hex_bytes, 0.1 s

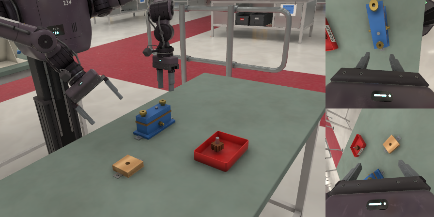R -208 375 837, 61 76 -21, -79 56 -27, 110. L -13 402 1079, -3 99 -13, -60 9 79, 58. Base. Camera 552, -3 42 91, 100 6 0

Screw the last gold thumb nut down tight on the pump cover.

7FB7FB80080080080000F7838037C888786F6A51B1800800800
